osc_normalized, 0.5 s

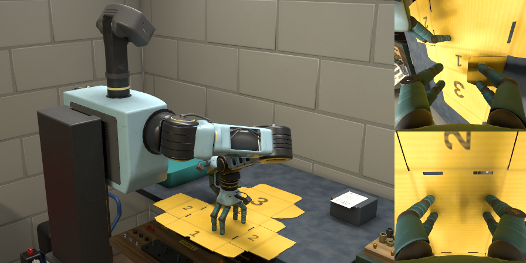R 413 -76 866, 0 0 -100, -100 -4 0, 90, tips 18 -53 131, 19 53 131, -19 53 131, -19 -53 131. L 527 38 920, 2 -62 -79, -3 79 -62, 60, tips 18 38 131, 19 -38 131, -19 -38 131, -19 39 131. Base. Camera -670 -1120 1669, 64 71 -30, 74 -67 -1

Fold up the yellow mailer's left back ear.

[0.000, -0.002, -0.001, 0.000, 0.000, 0.000, -0.62, 0.000, 0.000, 0.000, 0.000, 0.000, 0.000, 0.000, 0.000, 0.000, 0.000, 0.000, 0.000, 0.000, -0.084, -0.111, 0.000, 0.000, 0.000, -0.06, 0.000, 0.000, 0.000, 0.000, 0.000, 0.000, 0.000, 0.000, 0.000, 0.000, -0.007, 0.000, 0.000, 0.000, 0.000]
